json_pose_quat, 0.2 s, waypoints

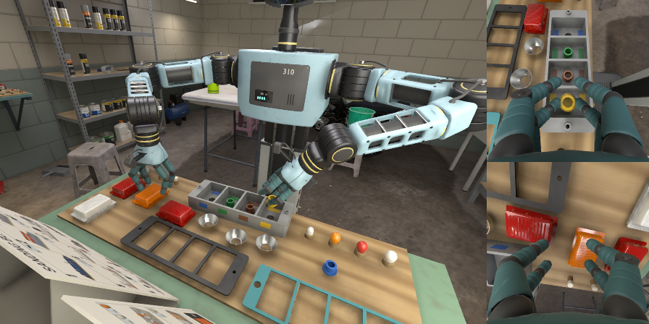R 481 -223 86, 0 0 -100, 23 -97 0, 53, tips 19 -35 131, 19 34 131, -19 34 131, -19 -34 131. L 380 91 103, 3 -62 -79, -100 -5 0, 17, tips 19 17 131, 19 -17 131, -19 -17 131, -19 18 132. Base. Camera 878 236 464, -81 -37 -47, -43 90 4
{"right": {"position": [0.481, -0.223, 0.086], "rotation": [0.000, 0.993, 0.115, 0.000], "gripper": 0.053, "thumb": [0.019, -0.035, 0.131], "index": [0.019, 0.034, 0.131], "middle": [-0.019, 0.034, 0.131], "ring": [-0.019, -0.034, 0.131]}, "left": {"position": [0.380, 0.091, 0.103], "rotation": [0.225, 0.685, -0.652, 0.237], "gripper": 0.017, "thumb": [0.019, 0.017, 0.131], "index": [0.019, -0.017, 0.131], "middle": [-0.019, -0.017, 0.131], "ring": [-0.019, 0.018, 0.132]}, "base": [0.000, 0.000, 0.000]}

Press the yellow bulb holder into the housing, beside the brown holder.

{"right": {"gripper": 0.052, "thumb": [0.019, -0.034, 0.131]}, "left": {"position": [0.380, 0.091, 0.086], "rotation": [0.223, 0.689, -0.646, 0.240], "thumb": [0.019, 0.017, 0.132], "middle": [-0.019, -0.006, 0.127], "ring": [-0.019, 0.007, 0.128]}, "base": [0.000, 0.001, -0.001]}
